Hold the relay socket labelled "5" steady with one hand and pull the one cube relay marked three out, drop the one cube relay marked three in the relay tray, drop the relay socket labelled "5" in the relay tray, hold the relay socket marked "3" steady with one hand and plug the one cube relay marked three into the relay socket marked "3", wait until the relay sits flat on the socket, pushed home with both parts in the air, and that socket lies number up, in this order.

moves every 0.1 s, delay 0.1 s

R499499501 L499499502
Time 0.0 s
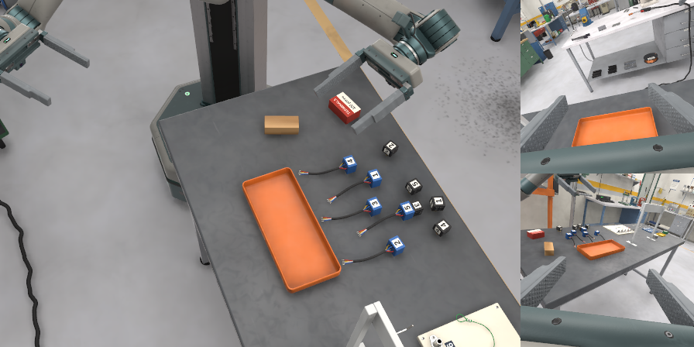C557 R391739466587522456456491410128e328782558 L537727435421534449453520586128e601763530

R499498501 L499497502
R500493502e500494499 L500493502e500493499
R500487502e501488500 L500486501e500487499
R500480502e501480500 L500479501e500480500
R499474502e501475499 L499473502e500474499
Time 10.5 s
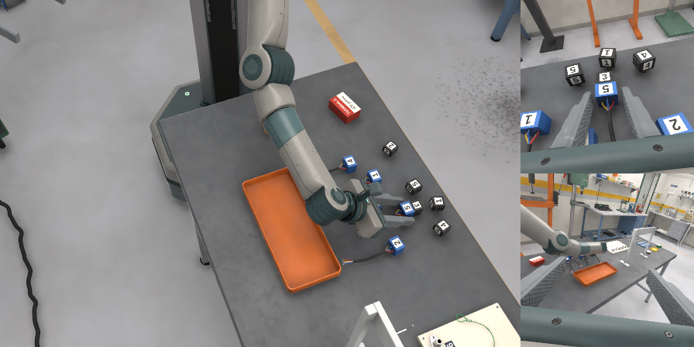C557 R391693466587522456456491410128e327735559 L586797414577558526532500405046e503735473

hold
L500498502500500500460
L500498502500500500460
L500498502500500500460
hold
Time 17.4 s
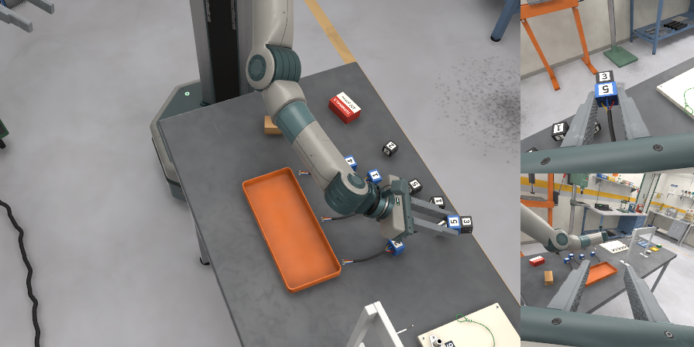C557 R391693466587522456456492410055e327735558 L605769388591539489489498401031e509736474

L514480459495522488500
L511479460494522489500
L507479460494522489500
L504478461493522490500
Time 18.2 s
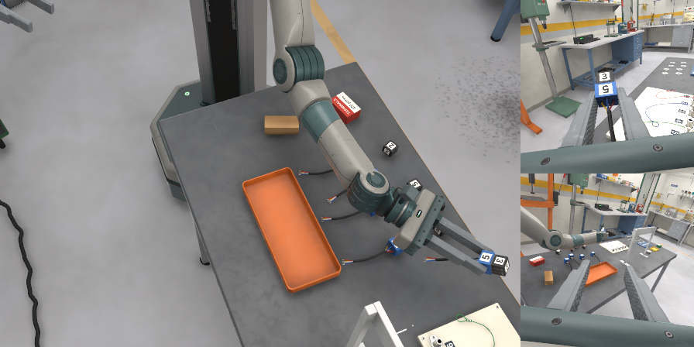C557 R391693466587522456456492410055e327735558 L610756361581512442442495418031e525740479

L488479471491522493500
L484480475491522494500
L481482480492523495500
L476483486493524496500
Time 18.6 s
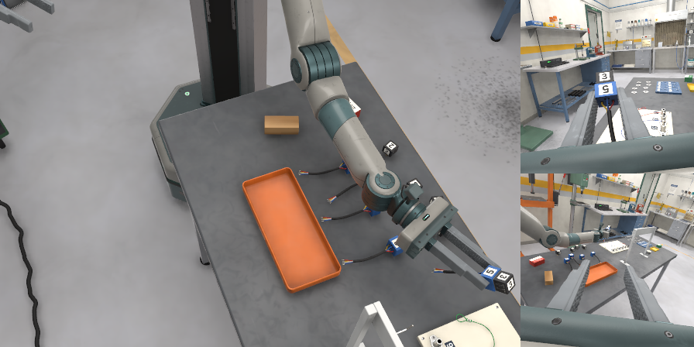C557 R391693466587522456456492410055e327735558 L606749350565499424424493436031e535741483

L473485492494525497500
L468488499496525499500
L465490505497525500500
L461492512499525501500
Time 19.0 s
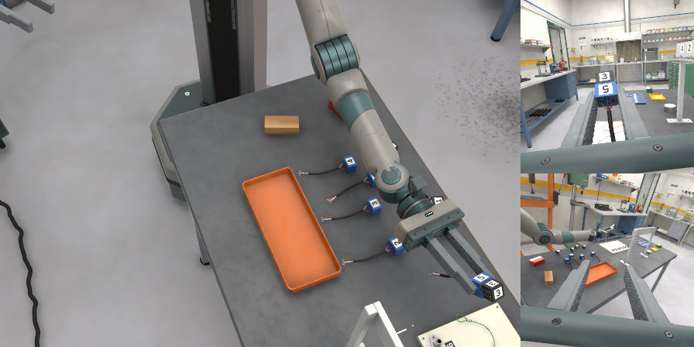C557 R391693466587522456457492410055e327735558 L598745347541492409409492459031e548744491

R501500502 L459494518501525500500
R509503502500499501500 L455497525504525501500e533510538
R520508503501497501500 L453499531505525501500e521515538
R536514503502494502500 L452501538507524500500e514517539
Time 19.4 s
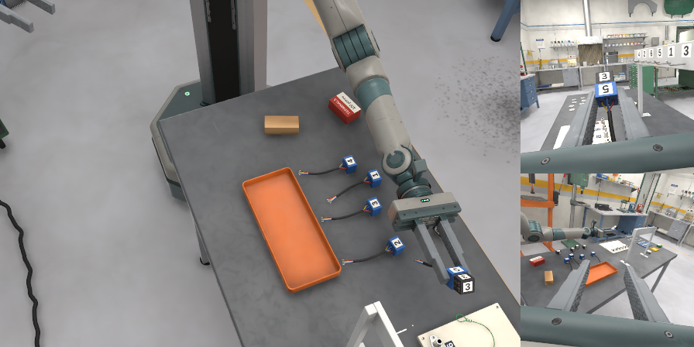C557 R393693466587523456457491410055e328736558 L585744352514494401401492486031e558748504

R549520504503492503500 L453501543507523500500
R559524505503490504500 L454503548508523499500
R563526506503489505500 L454506553510523498500
R564527507503489505500 L455507558510523497500
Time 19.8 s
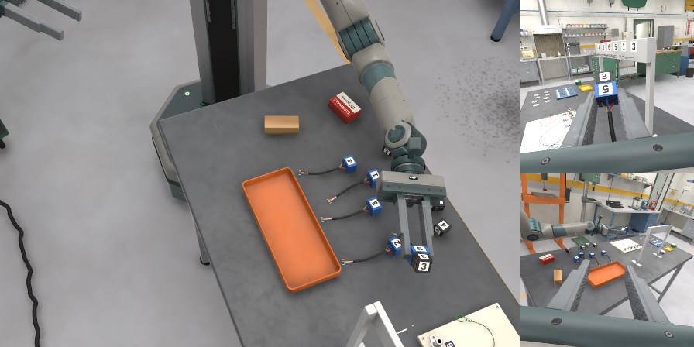C557 R409700467590527466466493406055e335738552 L569747365488503401401492511031e566751519

R563527507503489505500 L455508561511522497500
R563528507503489505500 L456508564511522496500
R563528507503489506500e535506474 L458508566511521495500
R563529507503488506500 L461508567510521495500
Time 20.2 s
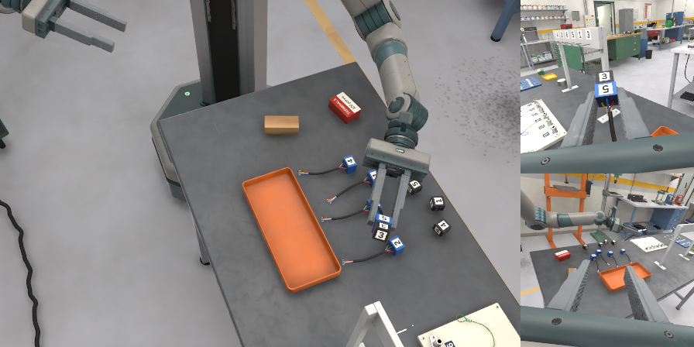C557 R431710469592533479479495402055e345740544 L555750385465517408406494534031e577748534

R563529507502488506500 L464508569510521495500
R562529507502488506500 L467508570510521494500
R562529507502488506500 L469508572509521493500
R561530507502488507500 L472507573508521493500
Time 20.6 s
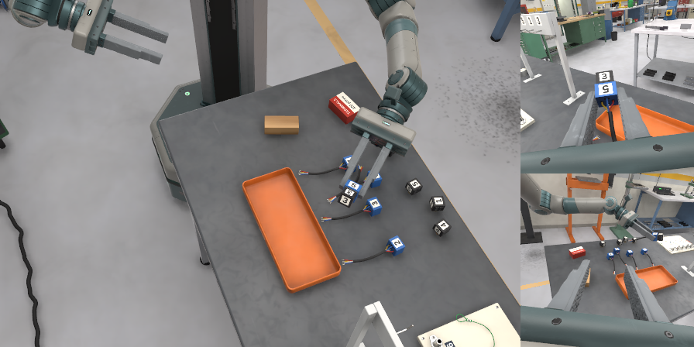C557 R453720470591540493494497400055e358741536 L543754407447530421416495554031e586743547

R561531507502488507500 L474507574508520493500
R561531506501487507500e547495476 L477507574508520493500
R560531505501487507500 L480506574507520492500
R560531505500487507500 L483507575507520492500
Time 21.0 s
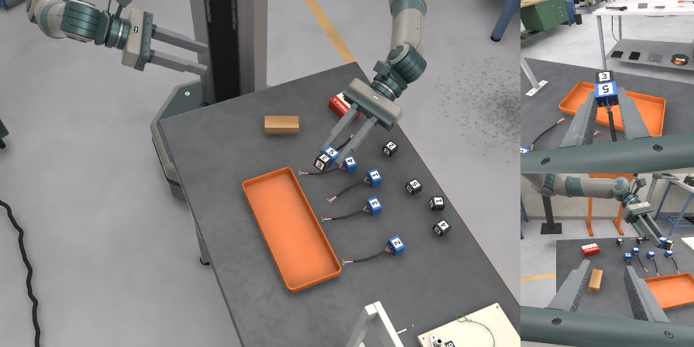C557 R474731472588547508509499400055e373739528 L535757431434542438430496571031e593736559

R560532505500487507500 L485506576507520491500
R559533506500487507500 L488506577506519491500
R558534506500488507500 L490505577505519491500
R555534508500491506500 L493505576505519491500
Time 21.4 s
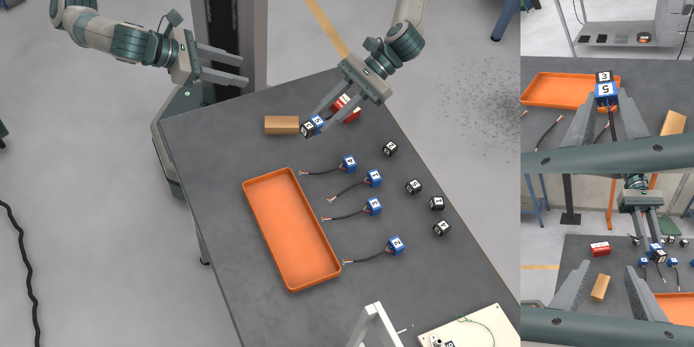C557 R494742473582553522525501403055e391735520 L530759456428554456446497584031e597729570

R551533510499494504500 L495504571504519491500
R541527510499497502500 L498503559504516492500
R530520509e520496498 L499502544503512494500e503489516
R517512506e508495497 L499500527e499497509
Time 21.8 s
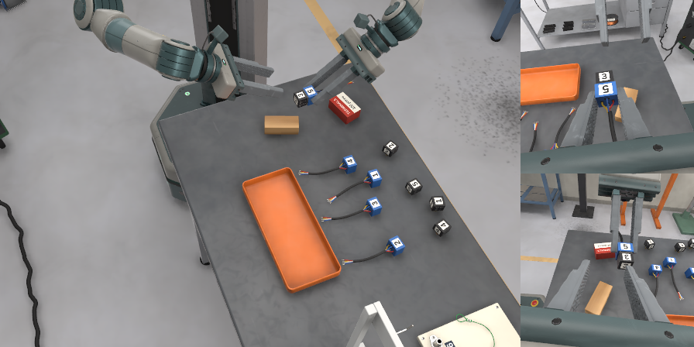C557 R511753476578557528532503405055e403733519 L529761478427563473464497593031e600722579

Re502496497
L499499505500501499500
R499499502500500500500
hold
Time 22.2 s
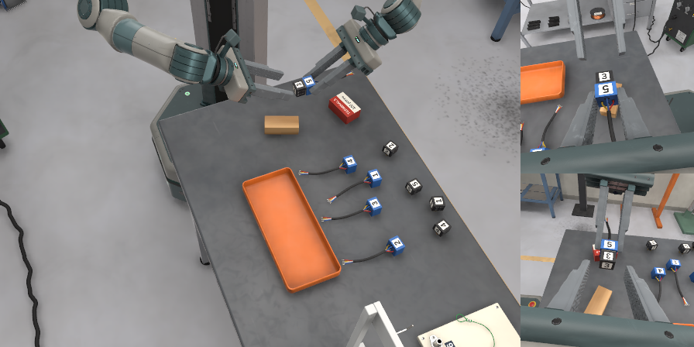C557 R514755477578557528532502405055e403733519 L528762482427565477467497595031e599723580

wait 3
R499498502
R499498503 L499499502
hold
hold
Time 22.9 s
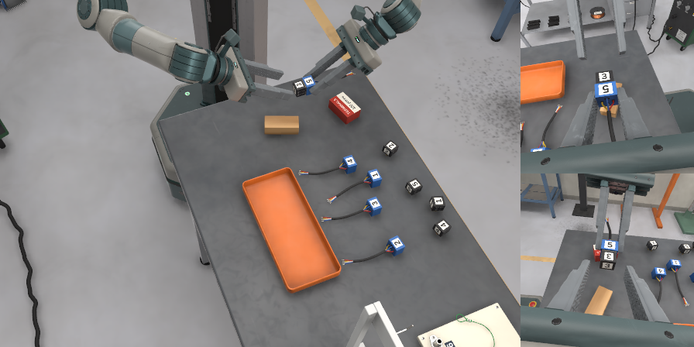C557 R514755478577557528532503405055e403733519 L528762483427565477467497595031e599723580

L499499501
hold
hold
hold
R505503503
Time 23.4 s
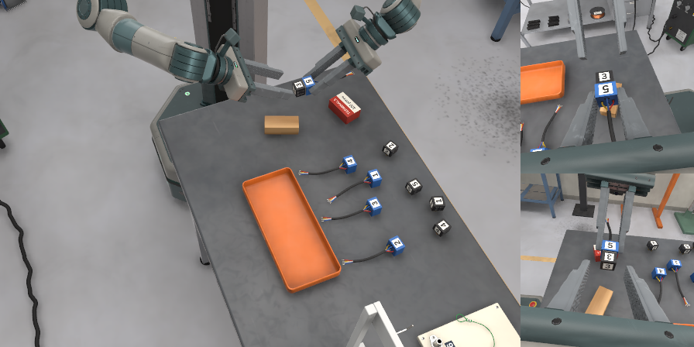C557 R514755478577557528532503405055e403733519 L528762482427565477467497595031e599723580

R511507505e508497498
R516511507500499500500e508494496
R518512507e508491494
R517512507500499500500e507489493
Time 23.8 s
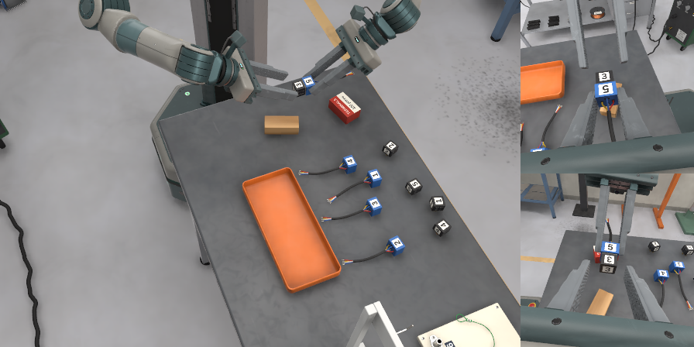C557 R518758479577557529533503406055e405732518 L528762482427565477467497595031e599723580

R515510506e506489493
R510507505e505492495
Re503495497
hold
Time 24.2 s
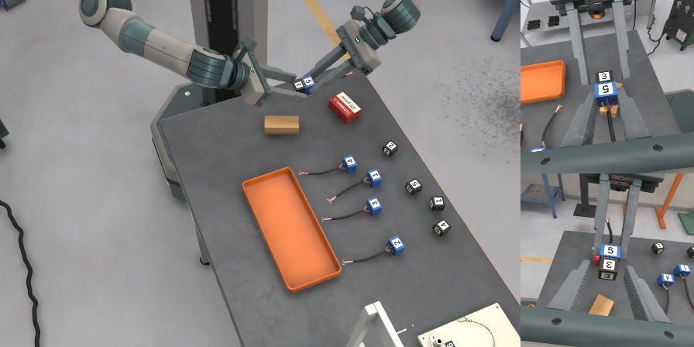C557 R522761481577557529533503406055e406729516 L528762482427565477467497595031e599723580

hold
hold
R499498501500500500460
R499498501500500500460
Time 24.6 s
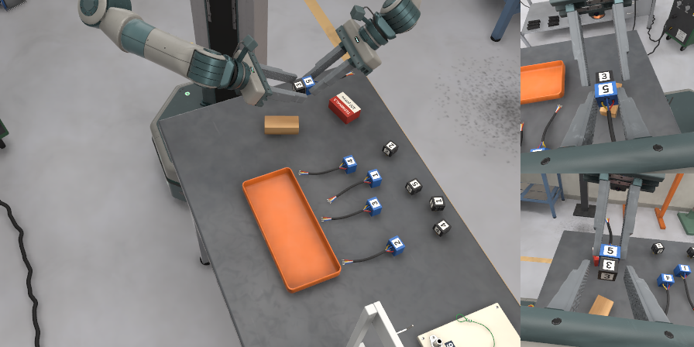C557 R522762480577557529533503406037e406729516 L528762482427565477467497595031e599723580

R499499501500500500463
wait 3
R496499500 L501499502
R492500499500500501500 L502499502500500499500
R490499498499502503500
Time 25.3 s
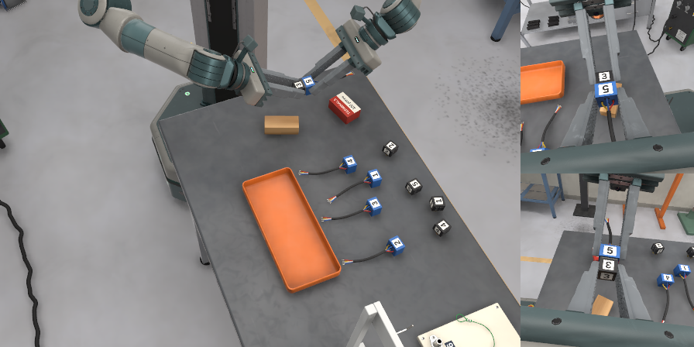C557 R522762480577557529533503406027e405729516 L528762483427565477468497595031e599723580

R489498497498503505500 L503500502
R490498497498503505500
R491499497499502503500 L505500503
R492500497501498499500 L506500503
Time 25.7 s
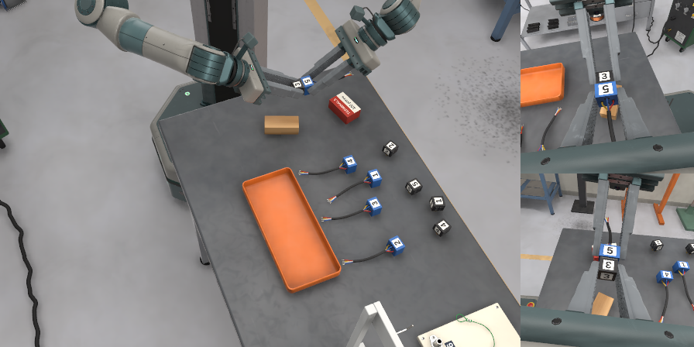C557 R521761480576559527531503405027e404728516 L527762482426564477468497595031e599723580

R492500496502495496500
R492500497501495496500
R492499497500498498500
R491498498498503504500
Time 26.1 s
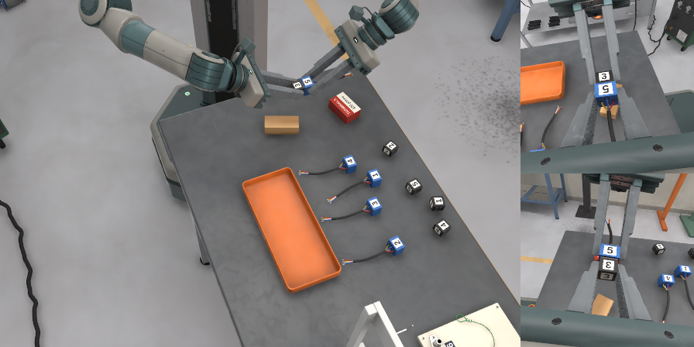C557 R522762480577556531535503406027e406728516 L528762482427565477467497594031e599723580

R490498498497507508500
hold
hold
R492500496501497498500
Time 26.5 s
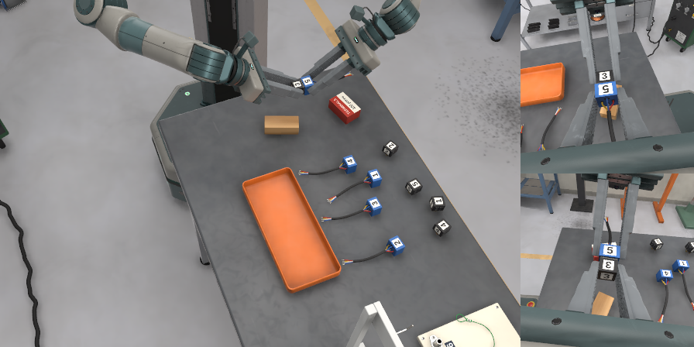C557 R521761480576560526530503405027e403728515 L527762482426564477468497595031e599723580

R492501496502492494500
R492500496502492493500
R492499497501496497500
R491498498498504505500
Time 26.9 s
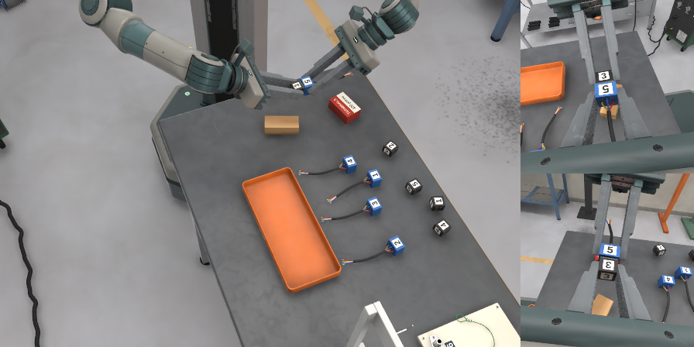C557 R521762480577554533537503407027e407728516 L528762482427564477467497594031e599723580

R490498499496509511500
R490498498496510511500
R490499497498505506500
R491500496501497498500
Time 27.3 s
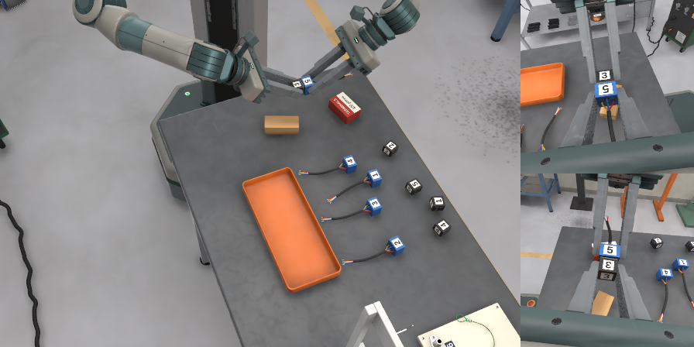C557 R521761480575561525530503405027e403727515 L527762483426564477468497595031e599723580

R492501495503491492500
R492500496502492492500
R492499497501496497500
R491498498498504505500
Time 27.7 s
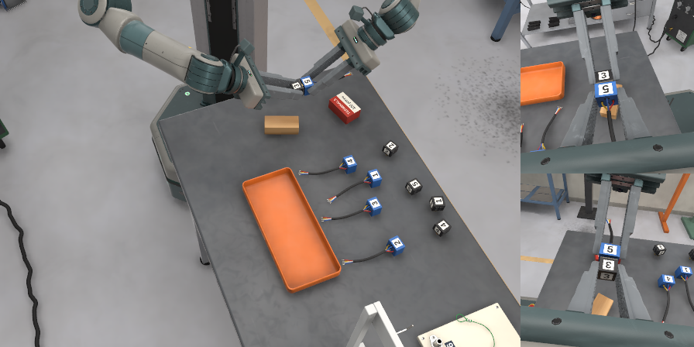C557 R521762480577555533537503407027e406728516 L528762482427564477467497595031e599723580

R490498499496509511500
R490498498496510511500
R490499497498505506500
R491500496501497498500
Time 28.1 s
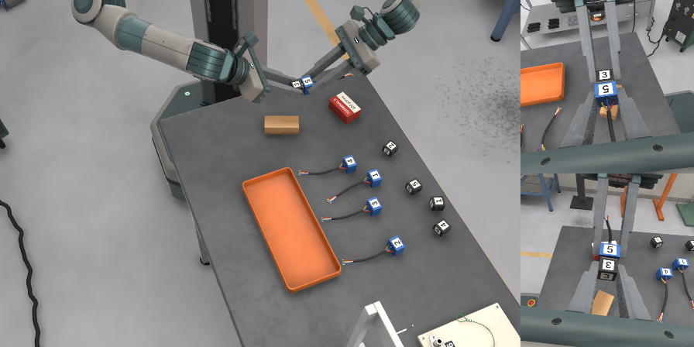C557 R521761480575562525530503405027e402726514 L527761482426564477468497595031e599723580

R492501495503492493500
R492500496502492493500
hold
R491498498498504505500
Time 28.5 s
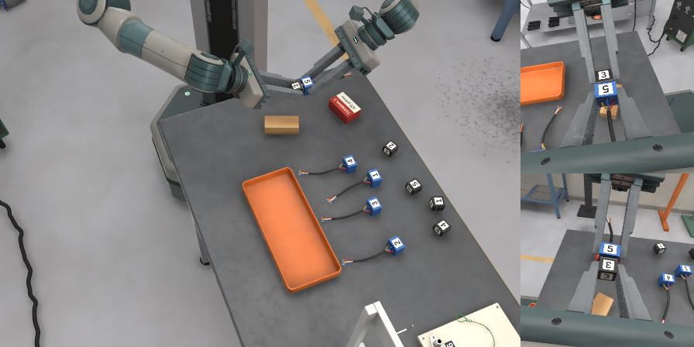C557 R521762480577555532537503407027e406727515 L528762482427564477468497595031e599723580

R490498499496509511500
R490498498496509510500
R490499497498505506500
R491500496501497498500
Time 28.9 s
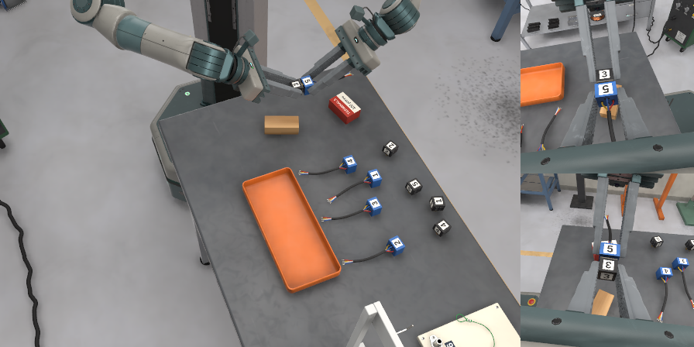C557 R520761480574562525530503405027e402726514 L527762482426564477468497595031e599723580

R492501495503492493500
R492501496502492493500
hold
R490499497499501502500
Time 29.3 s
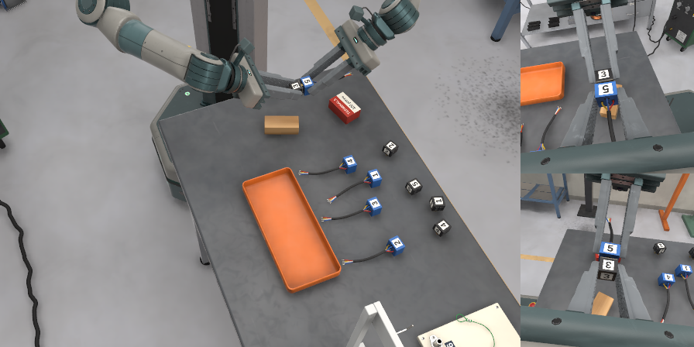C557 R521762480577556532537503407027e406727515 L528762482427564477468497595031e599723580

R487498496498504506500 L507500504501500498500
R485499495498505507500 Le500501500
R483499493498504506500 L509501504501499497500e497505501
R483500493 Le495508502
